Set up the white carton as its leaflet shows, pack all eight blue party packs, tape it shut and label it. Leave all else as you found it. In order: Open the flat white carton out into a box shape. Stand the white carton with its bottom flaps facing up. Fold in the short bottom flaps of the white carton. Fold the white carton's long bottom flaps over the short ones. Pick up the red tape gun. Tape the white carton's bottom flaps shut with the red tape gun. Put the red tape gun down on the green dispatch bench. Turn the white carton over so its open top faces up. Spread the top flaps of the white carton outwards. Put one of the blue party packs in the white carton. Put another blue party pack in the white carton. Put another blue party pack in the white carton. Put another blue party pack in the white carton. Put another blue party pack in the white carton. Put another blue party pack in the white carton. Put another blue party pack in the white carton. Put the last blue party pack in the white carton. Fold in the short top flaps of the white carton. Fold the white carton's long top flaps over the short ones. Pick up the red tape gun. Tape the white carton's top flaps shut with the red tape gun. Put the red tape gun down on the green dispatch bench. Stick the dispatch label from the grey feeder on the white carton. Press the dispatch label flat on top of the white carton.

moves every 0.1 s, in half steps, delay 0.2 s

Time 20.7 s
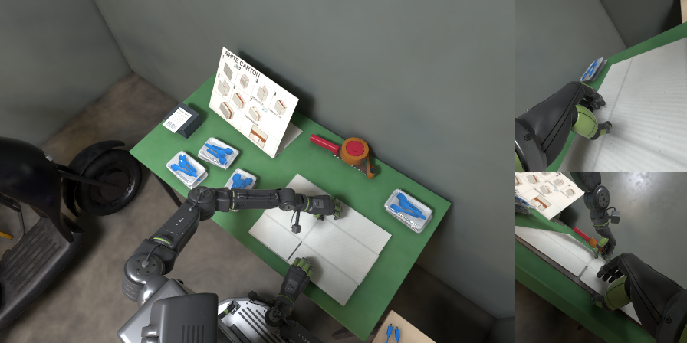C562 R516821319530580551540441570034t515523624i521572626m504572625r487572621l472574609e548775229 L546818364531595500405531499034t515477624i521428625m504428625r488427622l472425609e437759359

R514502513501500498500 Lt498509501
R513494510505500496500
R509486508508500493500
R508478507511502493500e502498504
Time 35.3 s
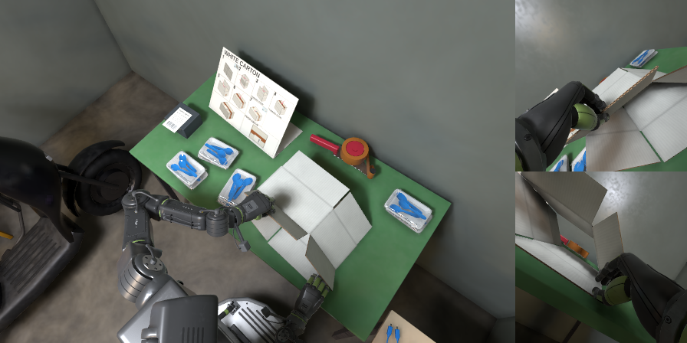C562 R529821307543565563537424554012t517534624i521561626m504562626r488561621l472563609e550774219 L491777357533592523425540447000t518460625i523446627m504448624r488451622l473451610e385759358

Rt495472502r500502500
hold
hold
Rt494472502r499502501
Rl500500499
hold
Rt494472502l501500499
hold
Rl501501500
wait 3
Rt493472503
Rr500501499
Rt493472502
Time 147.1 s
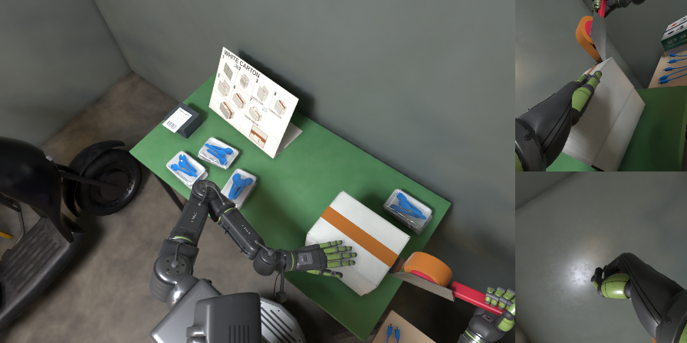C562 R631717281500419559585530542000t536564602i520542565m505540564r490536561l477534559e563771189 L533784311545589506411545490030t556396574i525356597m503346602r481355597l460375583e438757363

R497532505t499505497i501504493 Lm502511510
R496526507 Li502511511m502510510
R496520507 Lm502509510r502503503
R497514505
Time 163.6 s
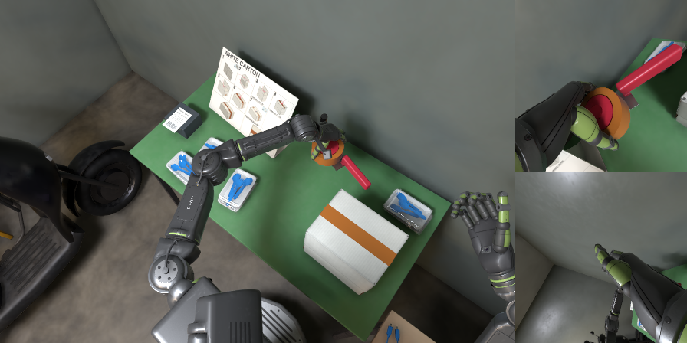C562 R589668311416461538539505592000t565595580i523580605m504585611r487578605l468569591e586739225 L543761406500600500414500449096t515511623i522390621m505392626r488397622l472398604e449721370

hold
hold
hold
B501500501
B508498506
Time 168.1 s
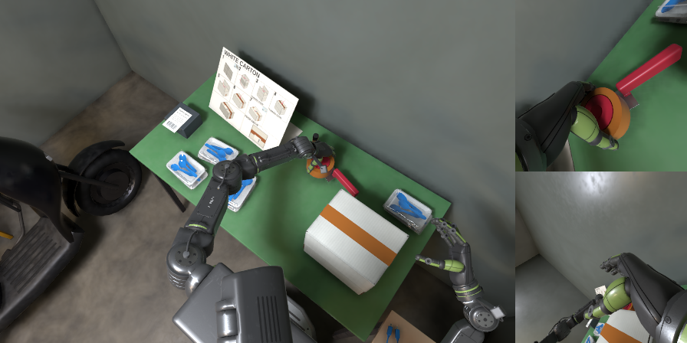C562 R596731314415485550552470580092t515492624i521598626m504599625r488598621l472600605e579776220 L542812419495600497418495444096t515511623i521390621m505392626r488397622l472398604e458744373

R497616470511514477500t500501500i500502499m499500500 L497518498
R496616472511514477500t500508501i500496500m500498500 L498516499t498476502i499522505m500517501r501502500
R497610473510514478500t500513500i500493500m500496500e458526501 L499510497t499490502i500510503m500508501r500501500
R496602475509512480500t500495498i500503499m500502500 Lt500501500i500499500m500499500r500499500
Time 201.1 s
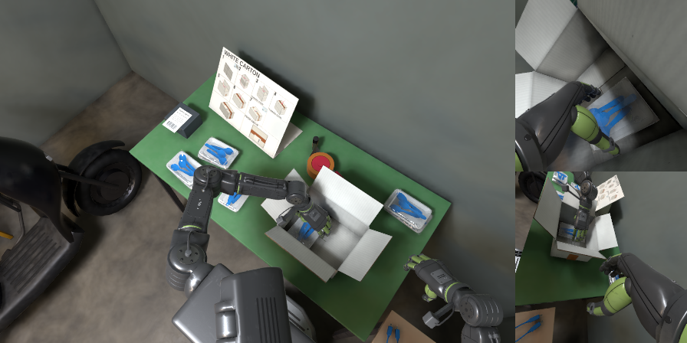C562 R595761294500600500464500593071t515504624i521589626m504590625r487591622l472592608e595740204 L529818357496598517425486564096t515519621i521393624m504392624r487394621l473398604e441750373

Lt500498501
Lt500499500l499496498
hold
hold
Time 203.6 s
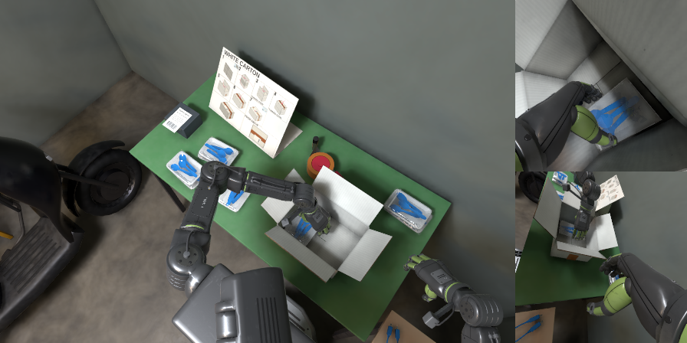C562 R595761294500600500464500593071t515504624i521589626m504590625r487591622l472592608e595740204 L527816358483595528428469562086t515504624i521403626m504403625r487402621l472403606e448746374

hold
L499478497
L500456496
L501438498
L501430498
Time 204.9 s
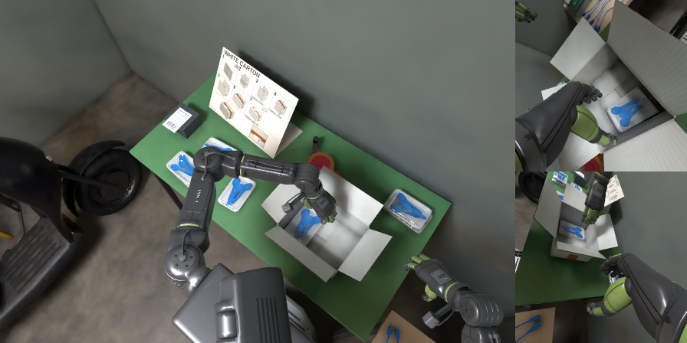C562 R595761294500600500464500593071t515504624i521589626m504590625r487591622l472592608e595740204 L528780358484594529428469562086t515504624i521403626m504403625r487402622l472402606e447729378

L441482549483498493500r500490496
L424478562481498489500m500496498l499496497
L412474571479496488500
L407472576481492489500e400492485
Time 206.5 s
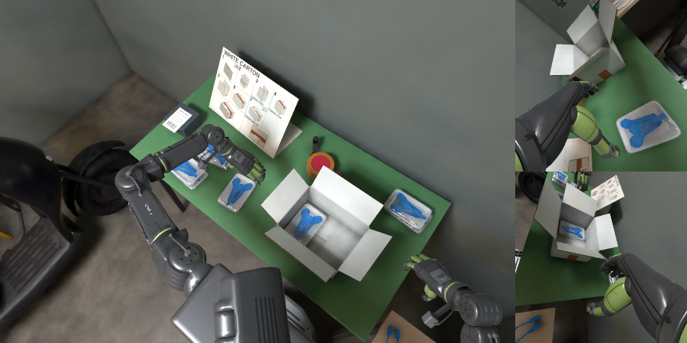C562 R594760294500600500464500593071t515504624i521589626m504590625r487591622l472592608e595740204 L466790398502600509414497551096t515520618i521386620m504385621r487385617l472389598e390729362

L483518502504500500500
hold
hold
L501498498
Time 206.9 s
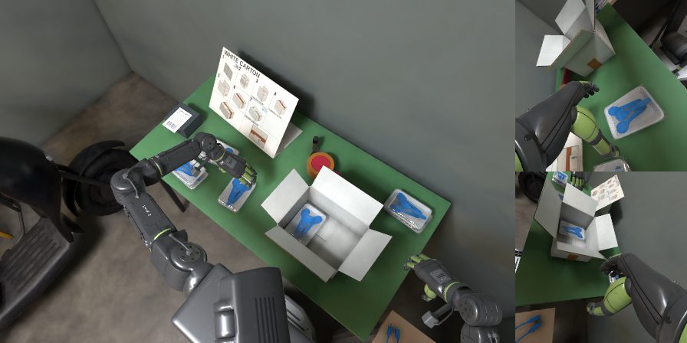C562 R595761294500600500464500593071t515504624i521589626m504590625r487591622l472592608e595740204 L458800401501599514414493550096t515520618i521386620m504385621r487385617l472389598e387729360

L499500497
L497514494500502500500
L493530489500504500500
L488544484500506500500
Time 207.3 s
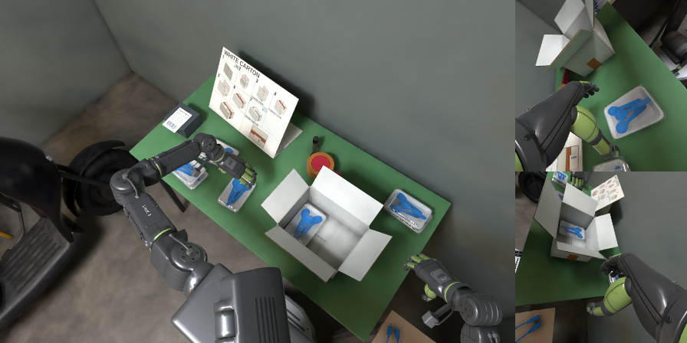C562 R595761294500600500464500593071t515504624i521589626m504590625r487591622l472592608e595740204 L458801400500599514414493550096t515520618i521386620m504385621r487385617l472389598e387729360

L487554483500506500500
L492558486500504500500e509510505
L493554492
L498542496
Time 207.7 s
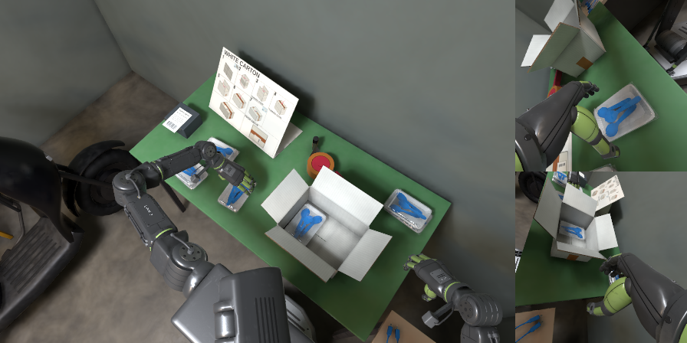C562 R594760294500600500464500593071t515504624i521589626m504590625r487591622l472592608e595740204 L456811397501599514416493553096t515520618i521386620m504385621r487385617l472389598e388731360

L499534497500502500500
L498526499
L499520497
L499510497
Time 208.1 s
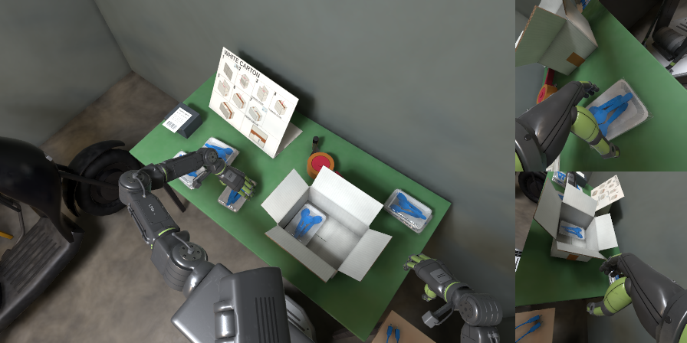C562 R595761294500600500464500593071t515504624i521589626m504590625r487591622l472592608e595740204 L456820397501599514416493554096t515520618i521386620m504385621r487385617l472389598e390734361

hold
hold
Lt500496503i500505503m500505503r500505503l500505503
hold
Lt500495503i500505503m500505503r500505503
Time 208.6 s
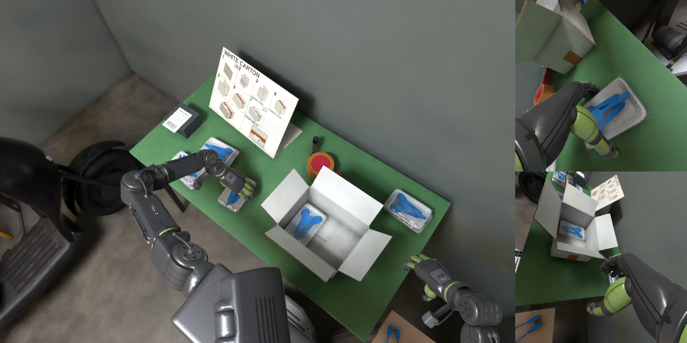C562 R595761294500600500464500593071t515504624i521589626m504590625r487591622l472592608e595740204 L456822397501599514416493554096t515520618i521386620m504386621r487385617l472389598e391735362

Lt500497501i500502501m500501500
Lt500493502i500504501m500502500r500506502l499500500
Lt500493501r500505501
Lt500495501
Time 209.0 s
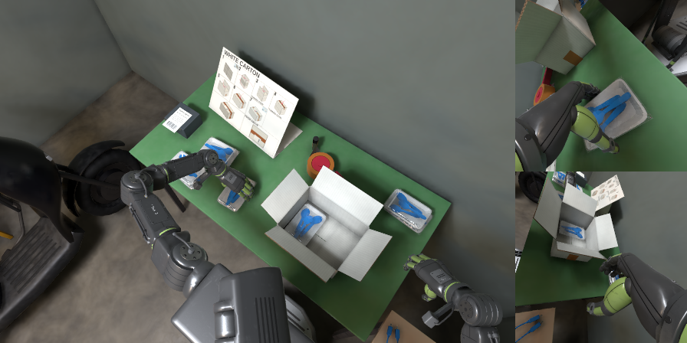C562 R595761294500600500464500593071t515504624i521589626m504590625r487591622l472592608e595740204 L456822397501599514416493554096t515515622i521391623m504391623r487391621l473397603e391735362

Lt500496501i500503501
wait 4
Lr500501500
hold
Lt500491503i500507503m500507502r500507500l500503501
Lr500503501
hold
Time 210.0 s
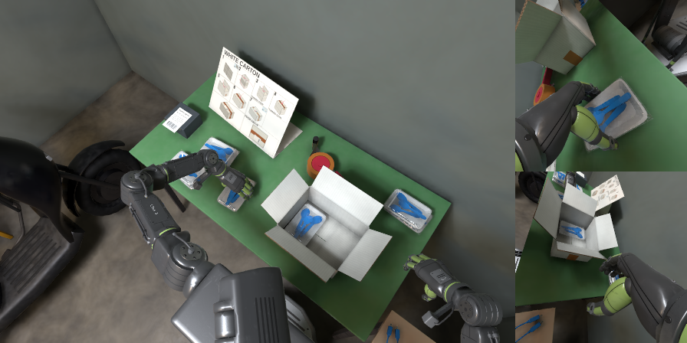C562 R595761294500600500464500593071t515504624i521589626m504590625r487591622l472592608e595740204 L456822397501599514416493554096t515510623i521394623m504392624r487395621l472399604e391735362

Lm500502501r500502501
L498498499m500501500r500501500
L498484499r500499500
L498464499
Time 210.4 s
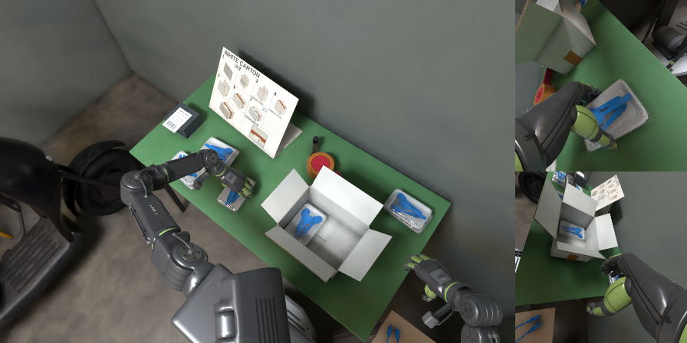C562 R595761294500600500464500593071t515504624i521589626m504590625r487591622l472592608e595740204 L456822397501599514416493554096t515511623i521395624m504397625r487398622l473405607e391735362

L500440500
L501426498
L501420498
L499426497
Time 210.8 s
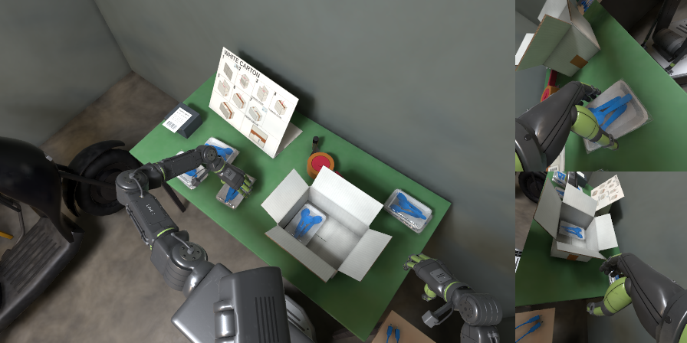C562 R594761294500600500464500593071t515504624i521589626m504590625r487591622l472592608e595740204 L456813397501599514416493554096t515511623i522395624m504396625r487396622l473405607e389732361

L500440500
L498458499
L501476498
hold
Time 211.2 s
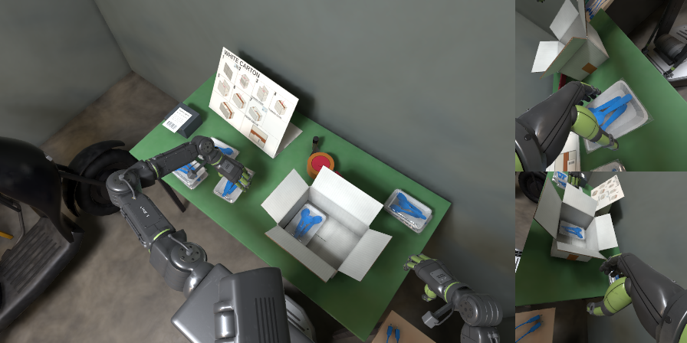C562 R595761294500600500464500593071t515504624i521589626m504590625r487591622l472592608e595740204 L456799397501599514416493554096t515511623i522395624m504396625r487396622l473405607e385727358

hold
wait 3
L500498496
hold
hold
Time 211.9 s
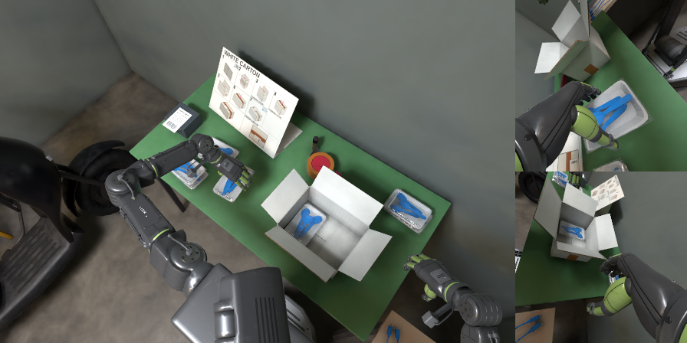C562 R595761294500600500464500593071t515504624i521589626m504590625r487591622l472592608e595740204 L456797397501599514416493554096t515511623i522395624m504396625r487396622l473405607e385726358

Lt502490503i499506502
hold
L501494498
L514478496t500492502i499506502
L532456493
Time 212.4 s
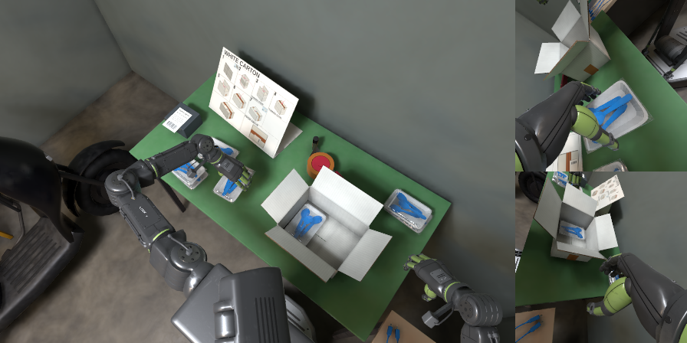C562 R595761294500600500464500593071t515504624i521589626m504590625r487591622l472592608e595740204 L456797397501599514416493554096t516511624i521394624m504397625r487396622l473405607e385726358

L550430490500502500500
L564410486499504502500
L573398487499504502500e537494531
L577396483500504500500e547494534
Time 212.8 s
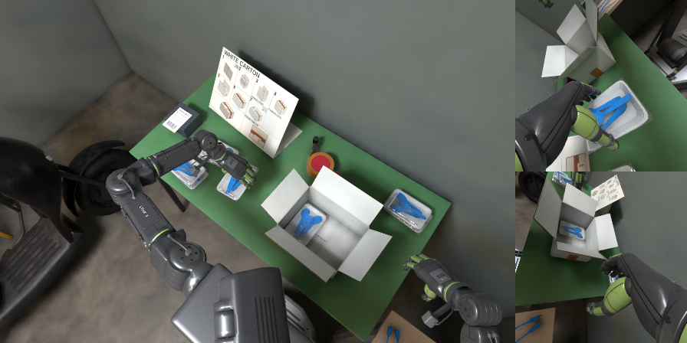C562 R594760294500600500464500593071t515504624i521589626m504590625r487591622l472592608e595740204 L462789396501599514417493555096t516511623i521395624m504397625r487396622l473405607e387726360

L583402477500504500500e558498539
L590416465500504500500e569500540
L598436451500504500500e575498539
L602458437500504500500e577498535
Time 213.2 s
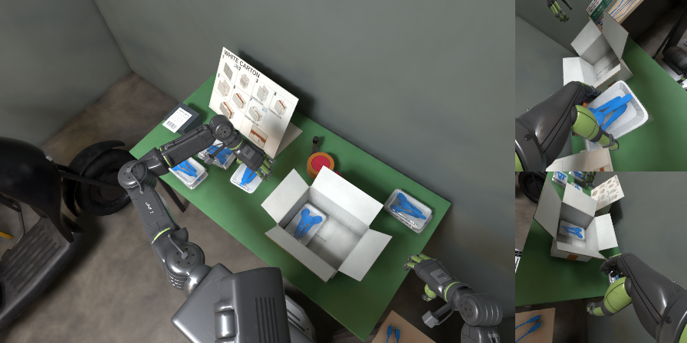C562 R595760294500600500464500593071t515504624i521589626m504590625r487591622l472592608e595740204 L479768392501599514418492557096t515511623i521395624m504397625r487396622l473405607e396726367

L601486427500504500500e575502530
L599504419500504500500e580504526
L598512416500504500500e585508522
L596518415500504500500t499491503i500505502e592512517
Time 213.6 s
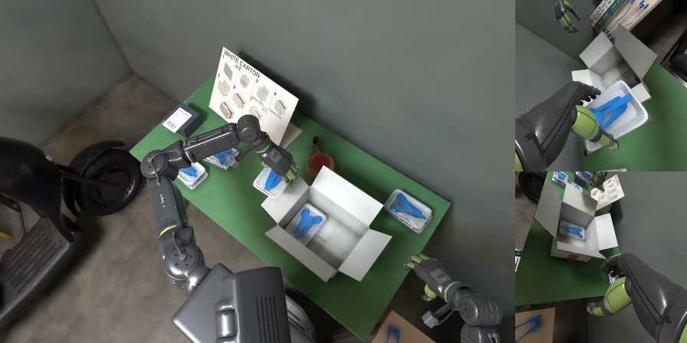C562 R595761294500600500464500593071t515504624i521589626m504590625r487591622l472592608e595740204 L501759380500599514420492560096t515511623i521395624m504397625r487396622l473405607e412726374

L595520417500504500500e595512512
L595520417500504500500e601508506
L595518417500504500500e608506498
L592520417501504498500e606510490
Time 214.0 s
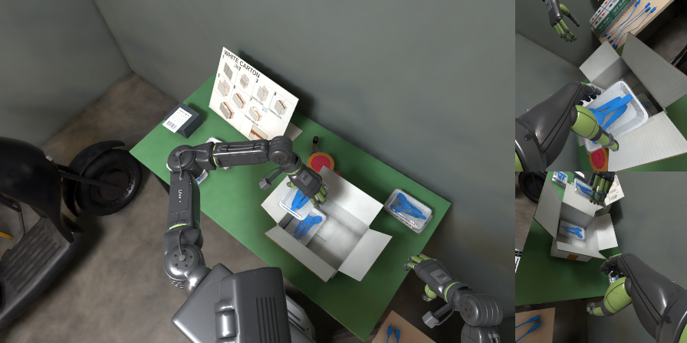C562 R595761294500600500464500593071t515504624i521589626m504590625r487591622l472592608e595740204 L522763362500599514422491562096t515512623i521395624m504397625r487396622l473405607e432727378

L578532430501504498500e590514485
L560546445
L533552471
L508556491
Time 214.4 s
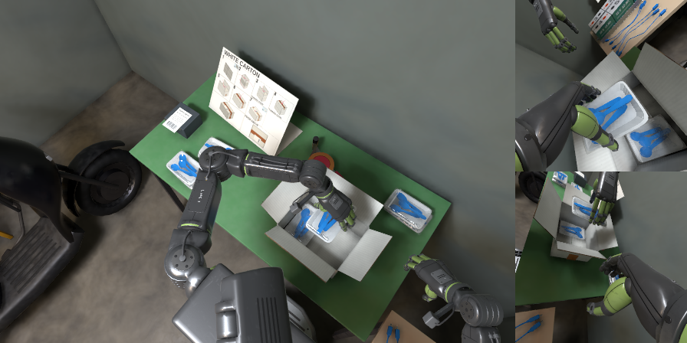C562 R595761294500600500464500593071t515504624i521589626m504590625r487591622l472592608e595740204 L542768345500599514424490564096t514511623i521395624m504397625r487396622l473405607e454729377

L495570501
L495584501
L497590501
L498592499e500542488
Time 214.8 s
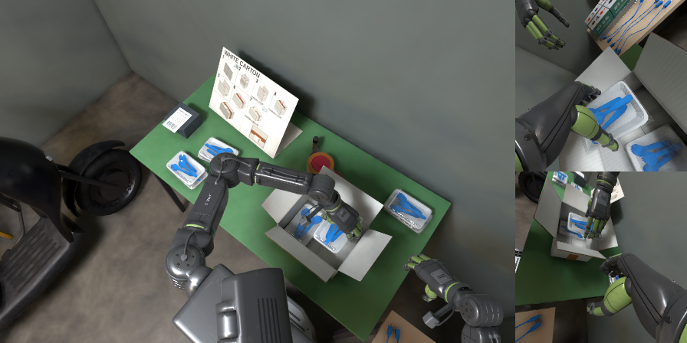C562 R595761294500600500464500593071t515504624i521589626m504590625r487591622l472592608e595740204 L547781341500599514424491564096t514511623i521395624m504397625r487396622l473404607e458736375

L497590498t502491503m500501501e501538487
L497586498
L496568500
L496552500
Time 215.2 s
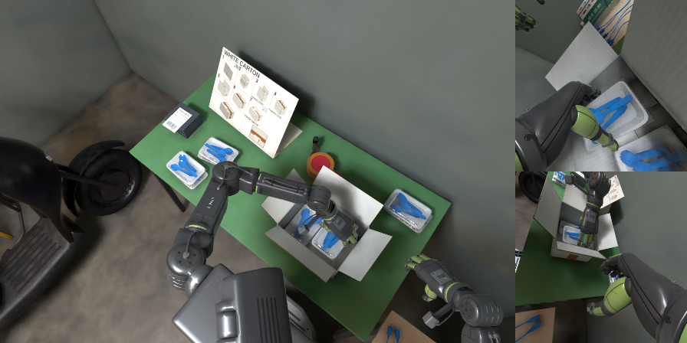C562 R595761294500600500464500593071t515504624i521589626m504590625r487591622l472592608e595740204 L547801341500599514424491564096t514512623i521395624m504397625r487396622l473404607e458745372

L497536501
L498530499
L498526499
L497524501t500493502i500503501
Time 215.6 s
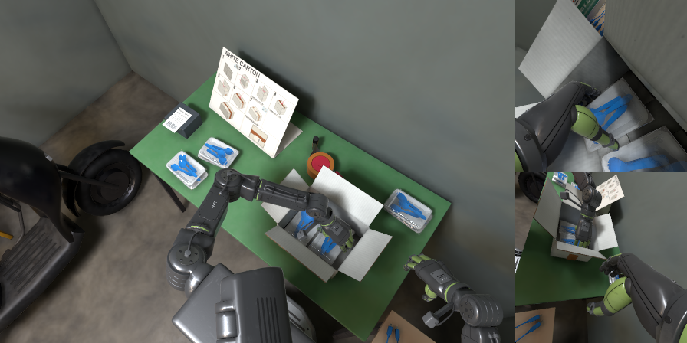C562 R595761294500600500464500593071t515504624i521589626m504590625r487591622l472592608e595740204 L547814341500599514424491564096t516512623i521395624m504397626r487396622l473404607e458752370

L497514501t500498501i500501500l500499500
Lt500501500i500499500m500499500r500499500
Lt500503499i500497499m500496499r500496499l500497499
Lt500503499i500495498
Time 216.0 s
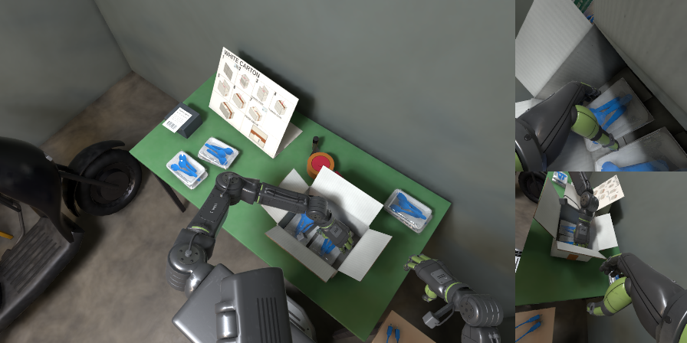C562 R595761294500600500464500593071t515504624i521589626m504590625r487591622l472592608e595740204 L547819341500599514424491564096t515512623i521395624m504397626r487396622l473404606e458754368

Lt500501499
Lr500498499l500498499
Li500498499m500498499l499493496
Ll499492495
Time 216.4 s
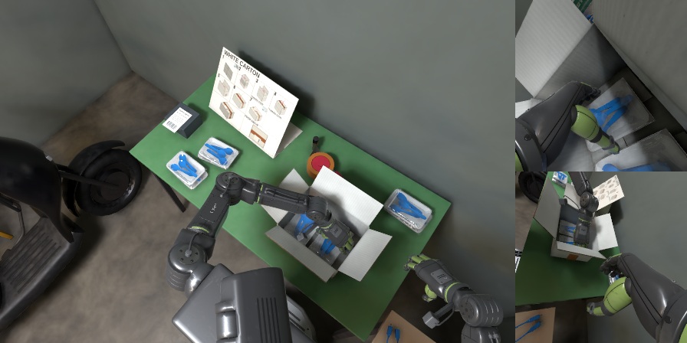C562 R595761294500600500464500593071t515504624i521589626m504590625r487591622l472592608e595740204 L547819341500599514424491564096t515516621i521393624m504394625r487393621l473402606e458754368

Li500498499r500499500
Lm500499500l500495497
Lm500499500l499495497
Ll500497498
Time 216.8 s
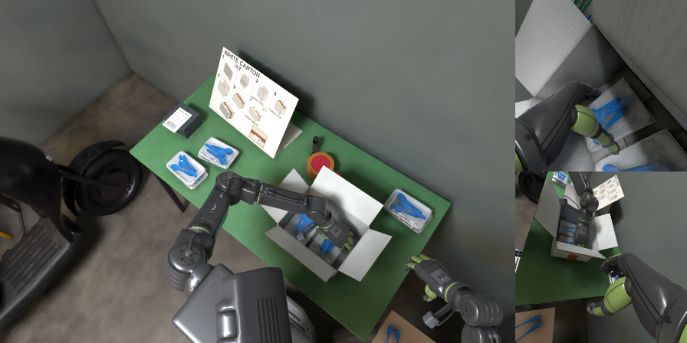C562 R595761294500600500464500593071t515504624i521589626m504590625r487591622l472592608e595740204 L547819341500599514424491564096t515516621i521394624m504392624r487391620l473398603e458754368

Lm500499500l499497498
hold
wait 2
Lm501499499
hold
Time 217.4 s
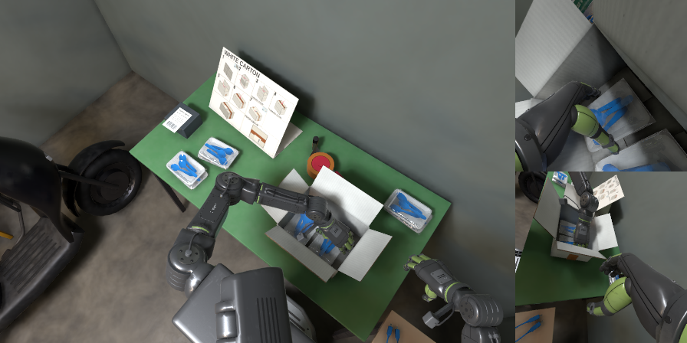C562 R595761294500600500464500593071t515504624i521589626m504590625r487591622l472592608e595740204 L547819341500599514424491564096t515515621i521395624m504391624r487391620l472395602e458754368

hold
hold
hold
Lm499500500
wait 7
Lm500501500
hold
hold
hold
Lm500499500
L496498500
hold
L496498502t500499500
L497498501
hold
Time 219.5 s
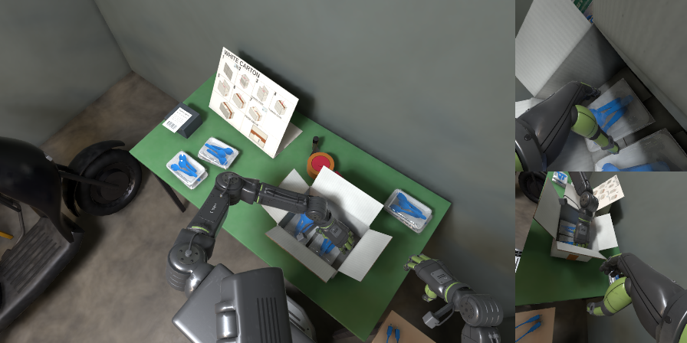C562 R595761294500600500464500593071t515504624i521589626m504590625r487591622l472592608e595740204 L547819341500599514424491564096t515515621i521394624m504391624r487391620l472394601e458754368

hold
Lt497500500
L497494501t498500500
L497476501t501500500
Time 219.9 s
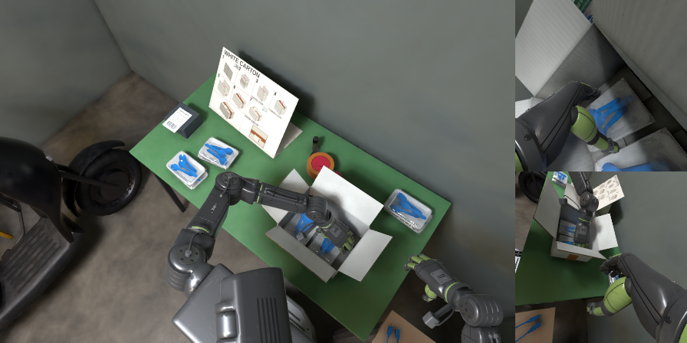C562 R595761294500600500464500593071t515504624i521589626m504590625r487591622l472592608e595740204 L547819342500599514424491564096t515515621i521394624m504391624r487391620l472394601e458754368

L495454501
L495436501i500498499
L495426501e502460517
L497408501
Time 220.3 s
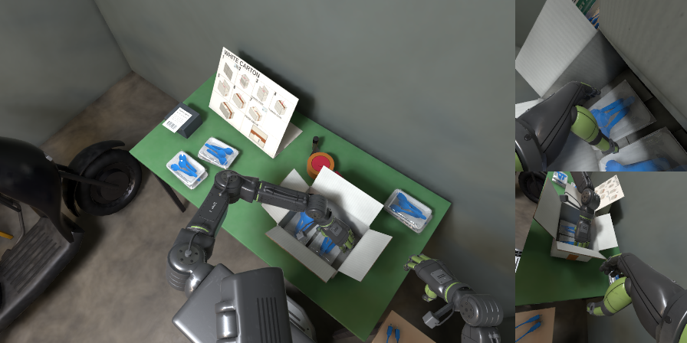C562 R595761294500600500464500593071t515504624i521589626m504590625r487591622l472592608e595740204 L546814342500599514424491564096t515515621i521394624m504391624r487391620l472394601e457752370

L498394499
L498388499
L498396499
L497416501
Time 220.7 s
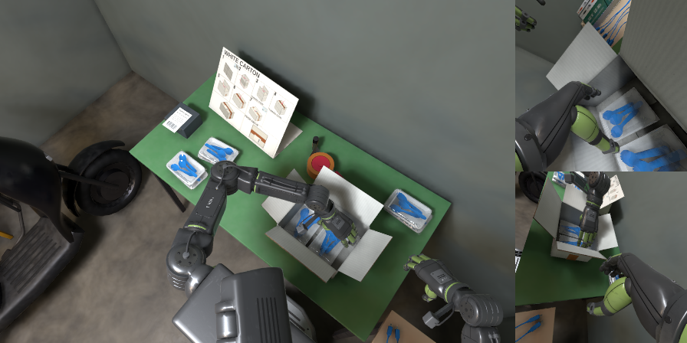C562 R595761294500600500464500593071t515504624i521589626m504590625r487591622l472592608e595740204 L546795342501599514424491564096t516515621i521396625m504391624r487391620l472394601e457743373

L494440503t500505497i500488494m500495497r500495497l500494496
L480466518496492500500
L460484537492482498500r500495497l500496497e446492513
L435492559489472496500l500498498e410498515
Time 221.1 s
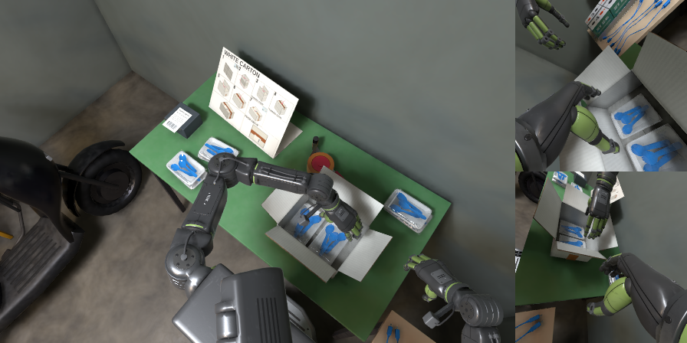C562 R595761294500600500464500593071t515504624i521589626m504590625r487591622l472592608e595740204 L546778342500599514424491565096t516516621i521394624m504390623r487390620l472393600e457735375

L417490574487464495500i501495497e387500511
L407488584484458495500e376498502
L405488588486456496500l499497498
L404488590488456497500
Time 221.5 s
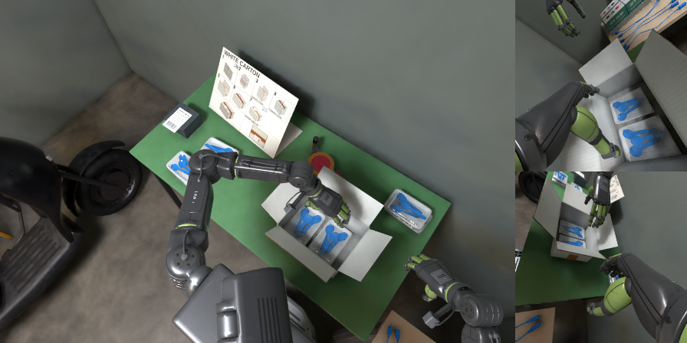C562 R595761294500600500464500593071t515504624i521589626m504590625r487591622l472592608e595740204 L534775354501600507413498549096t516520618i521388621m504386621r487385617l473391599e439734378

L404488590488456500500
L402490589490454501500l500499499
L402492589494454503500
L405498588495456504500
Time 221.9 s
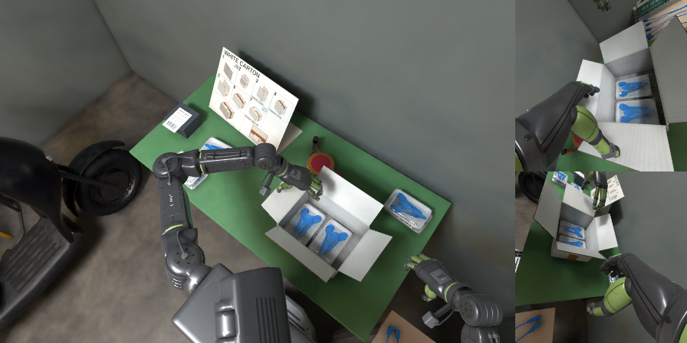C562 R595761294500600500464500593071t515504624i521589626m504590625r487591622l472592608e595740204 L513773372503600497402503518096t516520618i521387621m504386621r487385617l472388597e414732374

L406506586495456504500
L406516586497456505500
L407522584500456507500
L408530583502458508500
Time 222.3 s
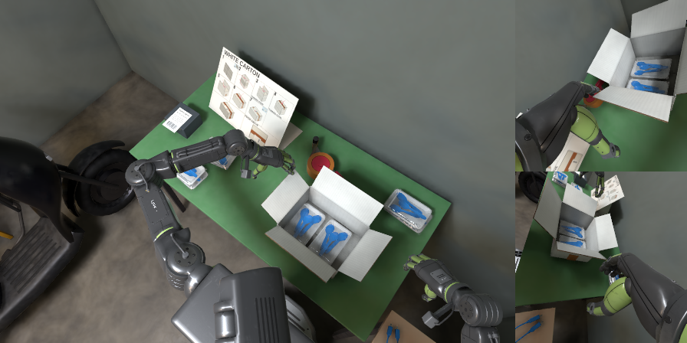C562 R595761294500600500464500593071t515504624i521589626m504590625r487591622l472592608e595740204 L493773391502600493401501484096t516520618i521387621m504386621r487385617l472388597e397728367

L409536581502458508500
L410538582504460509500
L410538582506460510500
L410538582509462512500
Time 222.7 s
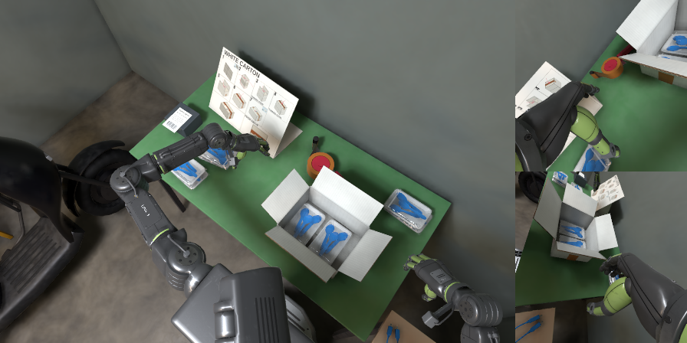C562 R595761294500600500464500593071t515504624i521589626m504590625r487591622l472592608e595740204 L473779410499600493412496454096t516520618i521387621m504386621r487385617l472388597e388726361

L410538579509464512500e497494501
L414534575511466513500e503498502
L423530568512470512500
L442526552508478510500
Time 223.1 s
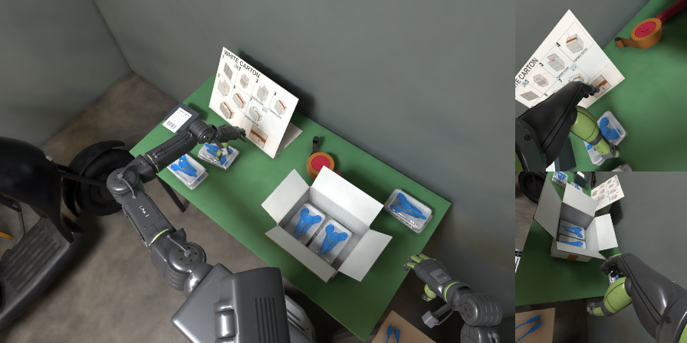C562 R595760294500600500464500593071t515504624i521589626m504590625r487591622l472592608e595740204 L453788428493600496429492430096t516520618i521387621m504386621r487385617l472388597e387726360

L460516537508484507500
L481506517
L495500501
hold
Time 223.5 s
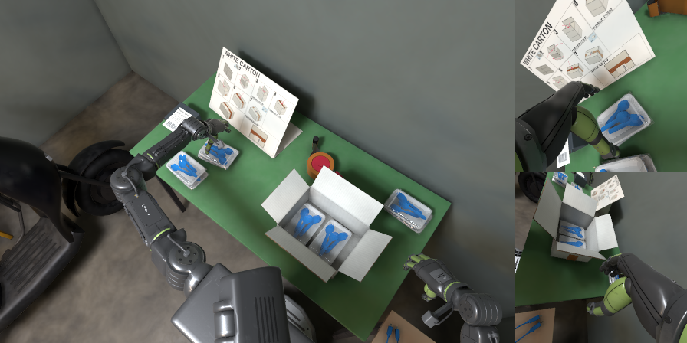C562 R594760294500600500464500593071t515504624i521589626m504590625r487591622l472592608e595740204 L440794440487599501443493418096t516520618i521387621m504386621r487385617l472388597e388727361

hold
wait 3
L504496498
hold
hold
